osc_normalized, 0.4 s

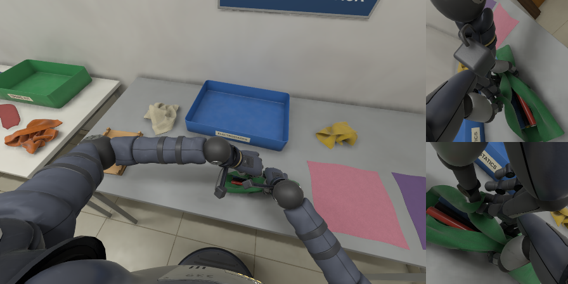R 427 -137 14, 0 0 -100, 100 -4 0, 27, tips 16 30 122, 21 72 125, 4 73 124, -13 81 122, -28 75 109. L 431 -56 88, 31 0 -95, -6 100 -1, 0, tips 15 -45 122, 21 -58 125, 4 -56 125, -12 -53 121, -27 -55 109. Base. Head 10 52. Camera 124 13 642, 61 11 -79, 17 -98 0

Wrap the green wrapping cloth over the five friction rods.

[0.033, 0.003, 0.005, 0.000, 0.000, 0.000, 0.15, -0.008, -0.096, 0.018, 0.001, 0.042, 0.011, 0.000, 0.015, 0.008, 0.000, -0.041, 0.000, -0.001, 0.019, 0.000, 0.000, 0.000, 0.000, 0.000, 0.000, 0.000, 1.00, 0.000, 0.000, 0.000, 0.000, 0.000, 0.000, 0.000, 0.000, 0.000, 0.000, 0.000, 0.000, 0.000, 0.000, 0.000, 0.000, 0.000, 0.000, 0.000, 0.000]
